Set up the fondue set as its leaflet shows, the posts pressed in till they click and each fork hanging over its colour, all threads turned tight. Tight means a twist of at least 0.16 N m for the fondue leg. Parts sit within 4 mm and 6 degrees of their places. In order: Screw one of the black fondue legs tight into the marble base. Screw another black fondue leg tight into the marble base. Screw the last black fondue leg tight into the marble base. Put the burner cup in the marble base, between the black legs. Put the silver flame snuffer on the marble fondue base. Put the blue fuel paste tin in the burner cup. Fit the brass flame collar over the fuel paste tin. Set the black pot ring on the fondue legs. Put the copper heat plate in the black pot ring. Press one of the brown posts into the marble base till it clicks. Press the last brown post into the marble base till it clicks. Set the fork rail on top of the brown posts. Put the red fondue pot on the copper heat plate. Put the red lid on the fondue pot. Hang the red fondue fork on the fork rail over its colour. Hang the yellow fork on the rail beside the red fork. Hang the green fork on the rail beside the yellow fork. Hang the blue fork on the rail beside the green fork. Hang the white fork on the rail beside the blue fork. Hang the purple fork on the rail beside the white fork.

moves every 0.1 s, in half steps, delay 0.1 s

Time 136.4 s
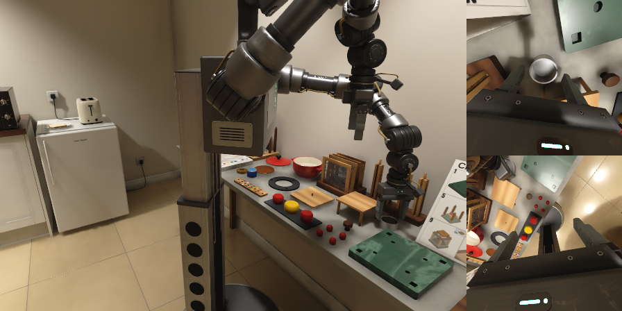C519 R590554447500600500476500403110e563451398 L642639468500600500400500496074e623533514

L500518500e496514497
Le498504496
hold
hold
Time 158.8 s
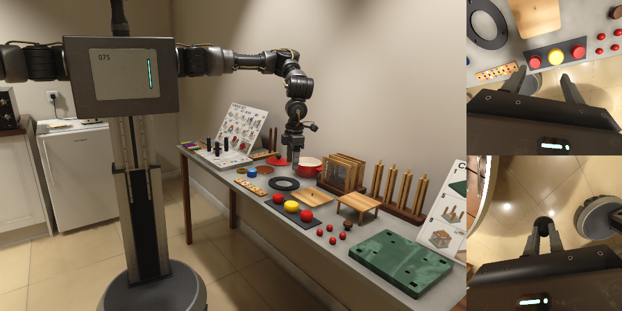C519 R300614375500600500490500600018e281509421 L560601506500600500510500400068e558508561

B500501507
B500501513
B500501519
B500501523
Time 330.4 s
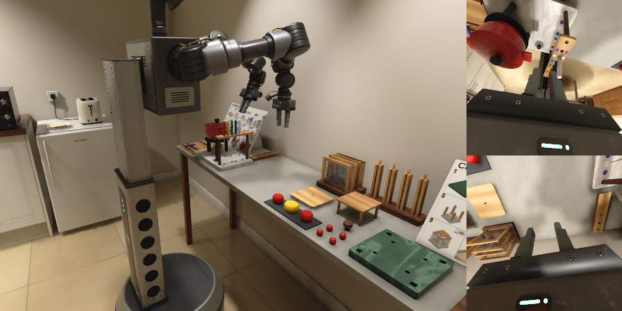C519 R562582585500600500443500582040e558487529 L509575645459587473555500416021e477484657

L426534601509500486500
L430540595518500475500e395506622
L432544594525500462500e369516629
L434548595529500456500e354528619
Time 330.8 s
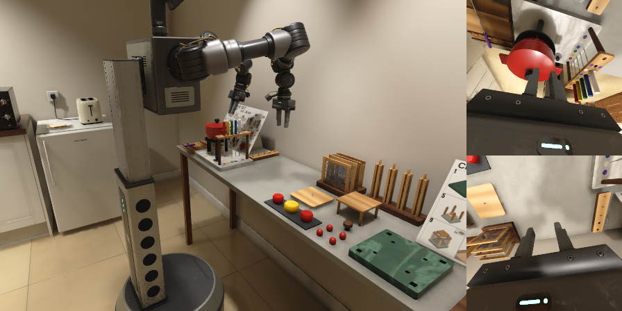C519 R562582585500600500443500582040e558487529 L494583666472594482555500416021e455486683

L436552594530500453500e350540601
L435554592530502453500e348546581
L435558588531502452500e343562566
L434562582531500452500e334572550
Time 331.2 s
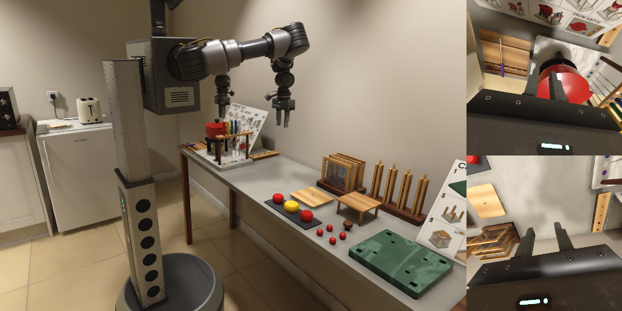C519 R561582585500600500443501582040e558487529 L480594686505600502554499416021e422496701

L431562574530500453500e330574532
L428560558527500457500e327580514
L425558546527500457500e322582491
L428552531524500460500e342574474
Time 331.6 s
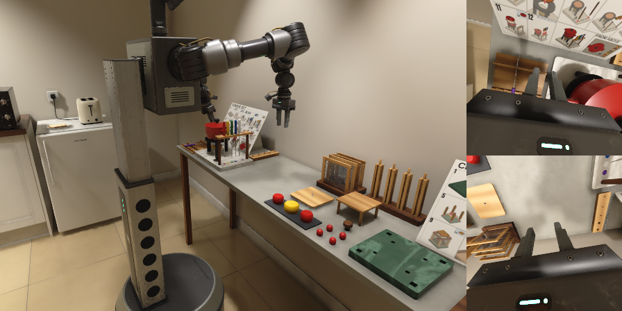C519 R561582585500600500443500582040e558487529 L466607699537590522554499416021e386512704

L432542517523500466500e372558467
L437538505522500468500e404550467
L438536498520500469500e432552468
L437536492520500469500e454556472
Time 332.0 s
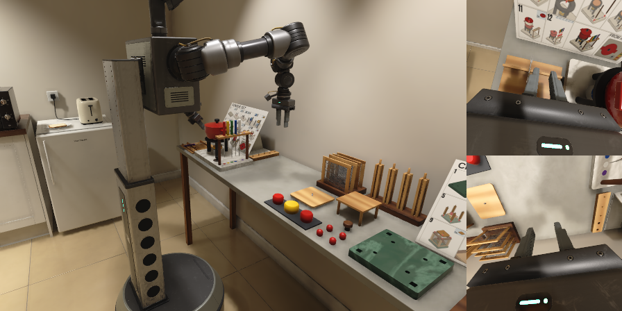C519 R561581585500600500443500582040e558487529 L451616702556574536554499416021e365523697

L436536486521502467500e478566475
L426540475520502469500
L411548463517502476500
L408550458511502483500
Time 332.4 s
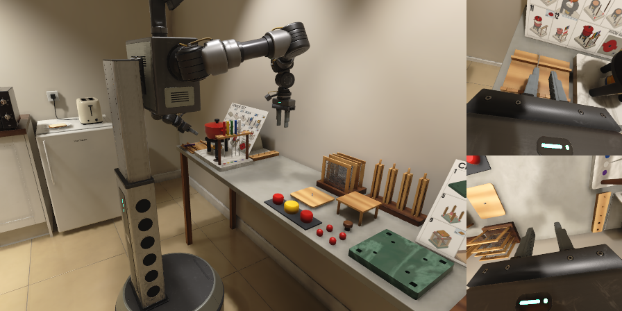C519 R561581585500600500443500582040e558487529 L436624699570556544554500416021e361537692

L415548458e479562464
L445542472e480542470
L482532491e490528480
L504518503
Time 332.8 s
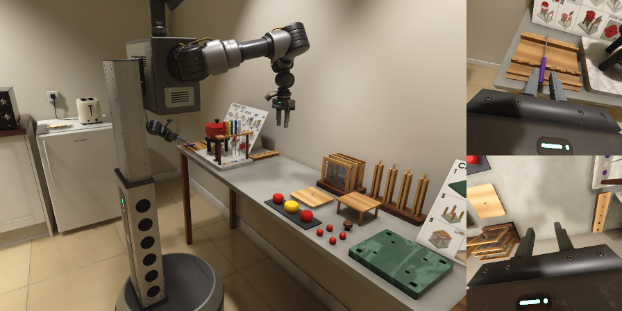C519 R561581585501600500443500582040e558487529 L421633692573550546553500415021e357546686

L505508502
hold
hold
hold
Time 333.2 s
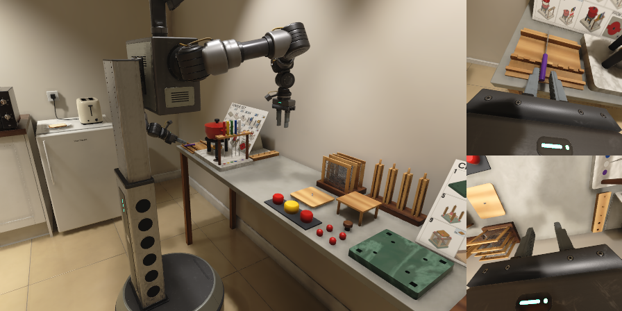C519 R562582585500600500443501582040e558487529 L422635693573550546553500415021e357547686

hold
L513508507
L524516517502500499500
L532522522
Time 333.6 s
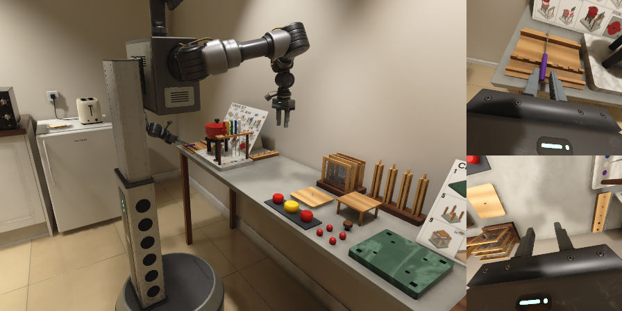C519 R561581585501600500443501582040e558487529 L423636693573550546553500415021e359548686

L533522521
L529518517
L520512512
L508506507
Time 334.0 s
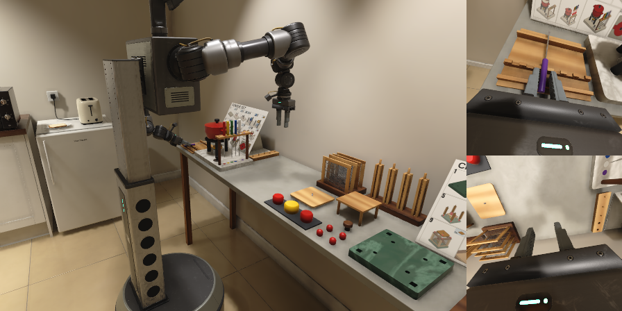C519 R561582585500600500443501582040e558487529 L430640698574549546553500415021e362551686

hold
hold
L500500500500500500479
L500500500
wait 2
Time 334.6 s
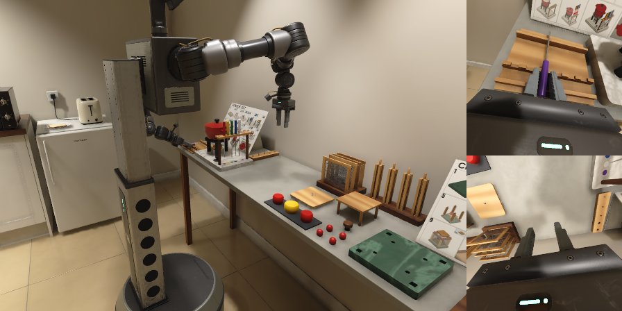C519 R561582585500600500443501582040e558487529 L431641698574550546553500415021e362551686

hold
hold
L499496498
L499474498499500503500
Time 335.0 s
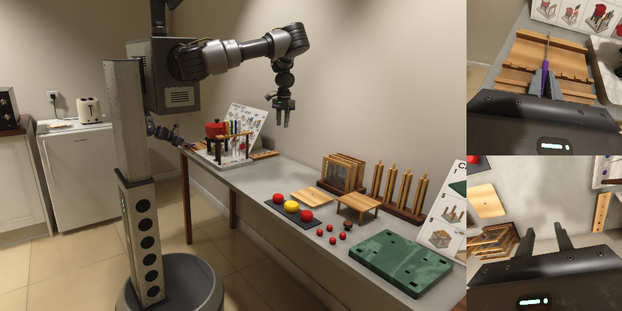C519 R561582585500600500443501582040e558487529 L430640698574550546553500415011e362551686

L502446499
L512414496495500507500
L524394490491500514500
L541392483486500521500
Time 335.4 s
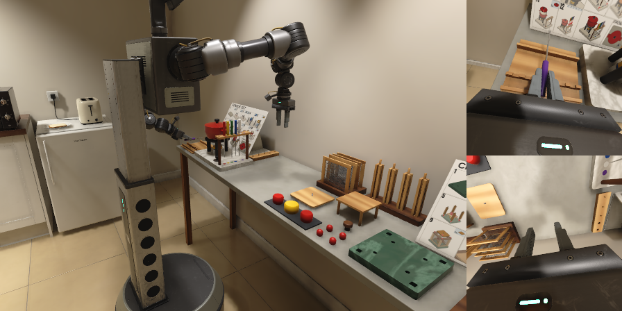C519 R561581585500600500443501582040e558487529 L433624697570556545554501416012e357536690

L553398477482500525500
L552420475483502524500
L545444479488502520500
L542456481489502517500
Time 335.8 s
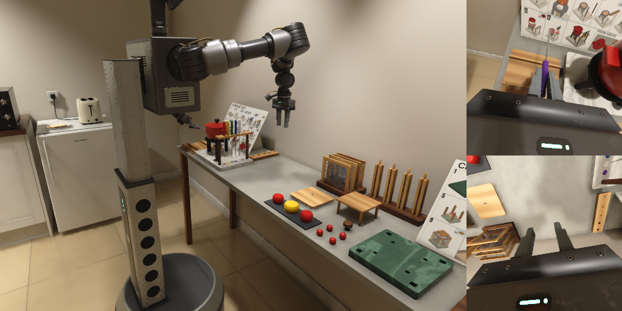C519 R562582585500600500443500582040e558487529 L443607692560571538553500415012e354520693

L540458481489500517500
L542462481489500517500e550488526
L544464481489500517500e576494533
L547464482490500519500e605490538
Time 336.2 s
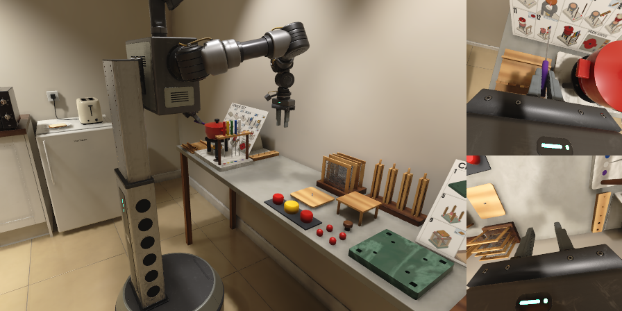C519 R561581585501600500443501582040e558487529 L452599688552580531553499415012e363518698

L548464480489500522500e626484538
L567454472484500526500e664466534
L583442461481500533500e694436526
Re500502500 L590432453481498537500e700400504
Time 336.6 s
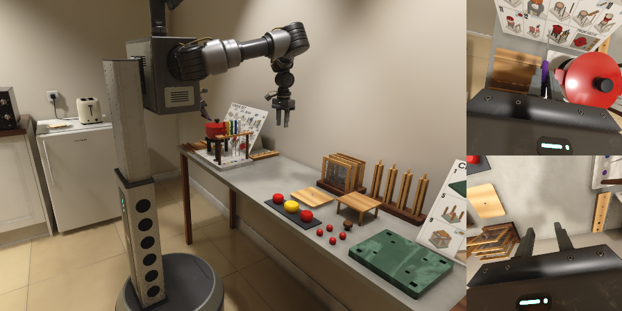C519 R561581585501600500443501582040e558487529 L466589682537590521552499415012e395510705

L589430445481498537500e679376479
L587426437480498535500e659362455
L579426436480500535500e637374438
L573424433479500533500e619402429
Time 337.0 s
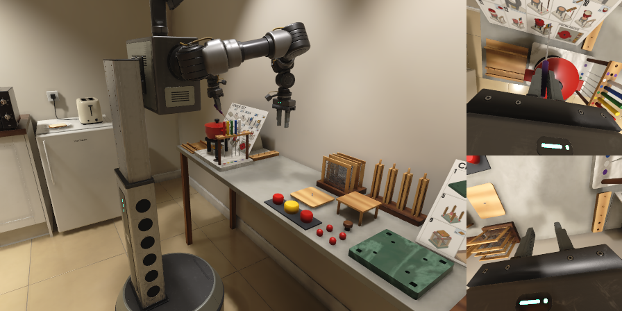C519 R562582585500600500443500582040e558487529 L484574670512599508553501415012e429484696

L570422427479500533500e608416421
L567422425479500533500e602428411
L562422420479500533500e597434400
L559424413478500532500e592438387
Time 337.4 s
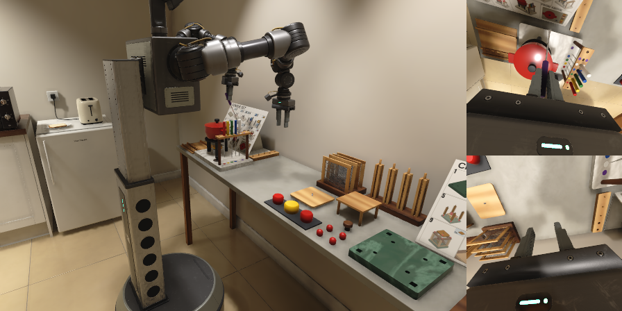C519 R561582585500600500443501582040e558487529 L499557655487599493554501416012e451467677

L557426410478500532500e593454375
L558440404479500533500e599474356
L558468404480500531500e599502347
L550516422485500523500
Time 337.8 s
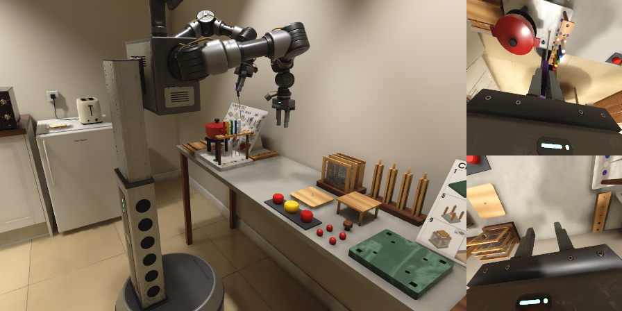C519 R561581585501600500443501582040e558487529 L511544635465591478553501415012e472461648

L534556448489500514500
L515566477493500508500
L500552496496500505500
L496528502
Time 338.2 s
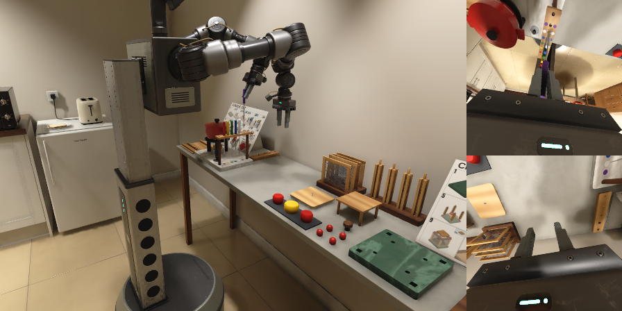C519 R562582585500600500443500582040e558487529 L516556628458587474553500415012e481472639

hold
hold
hold
hold
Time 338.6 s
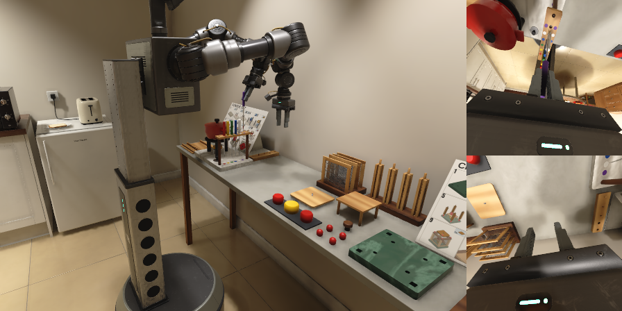C519 R561582585500600500443500582040e558487529 L516557627458587474553500415012e481473639

hold
L497500504
hold
hold
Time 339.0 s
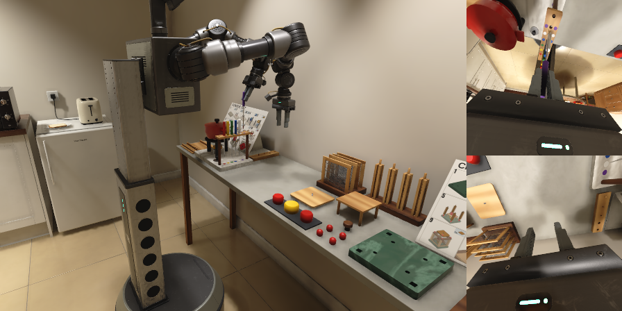C519 R561582585500600500443501582040e558487529 L516557628458587474553500415012e481473639

L500500500
hold
hold
L497502499500498500500
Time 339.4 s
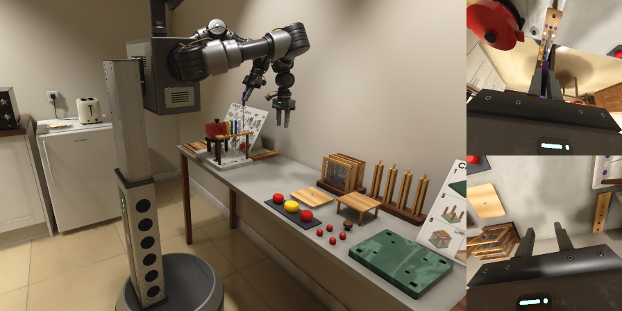C519 R562582585500600500443500582040e558487529 L516557628458587474553500415012e481473639

L495502496501496497500
L495504494501496497500
L496504493499496498500
L497510495
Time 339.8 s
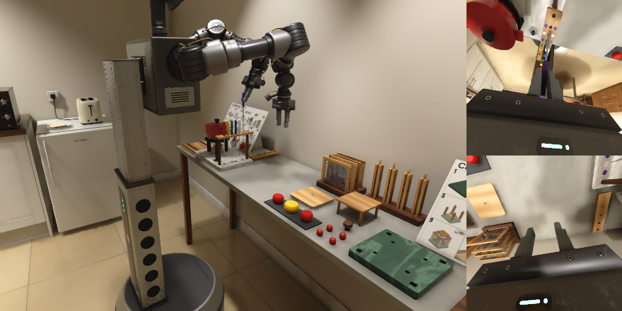C519 R561582585500600500443500582040e558487529 L515558627460587473556500417012e480473643

L499514498
L500514500
L500512500
L500508500
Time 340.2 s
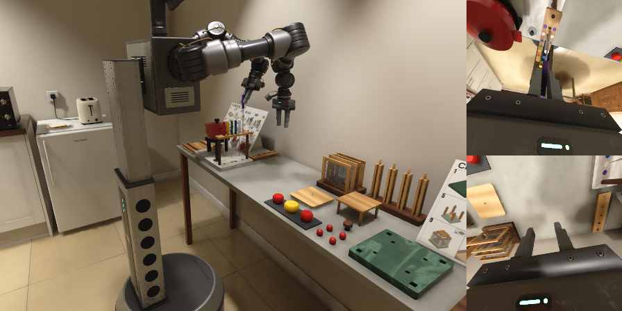C519 R562582585500600500443500582040e558487529 L515561627460587472556499417012e480475644

hold
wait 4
L499500498
hold
L499500498
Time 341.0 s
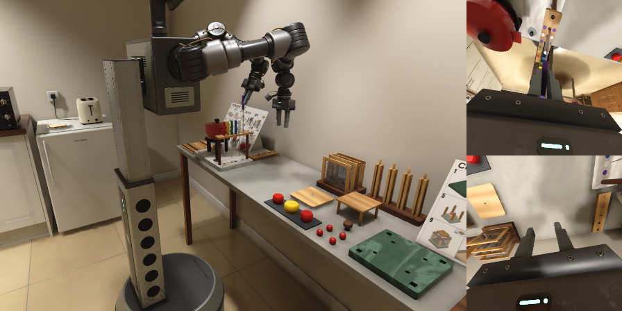C519 R561582585500600500443500582040e558487529 L515561626460587472556499417012e480476645

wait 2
L500512500
L500526500
L500536500
L500542500
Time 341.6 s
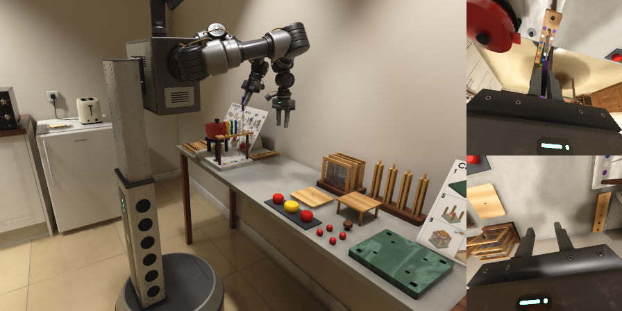C519 R561582585500600500443500582040e558487529 L515565626459587472556499417012e481479645

L500560500
L500576500
L499584498
L502578499
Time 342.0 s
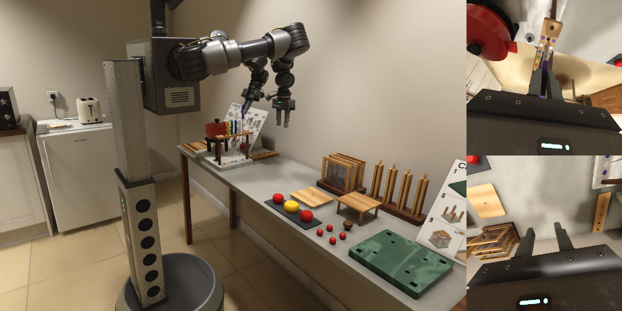C519 R561582585501600500443500582040e558487529 L515578626459587472556499417012e483490646

L502564499502500499500
L500548500
L500534500
L499522498
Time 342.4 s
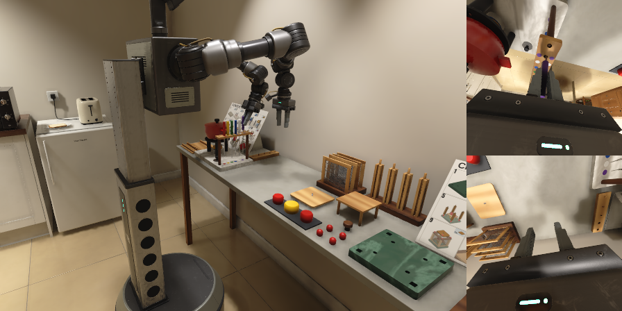C519 R562582585500600500443500582040e558487529 L515591626459587473556500417012e485498645

L500510500
hold
hold
L500500500500500500540
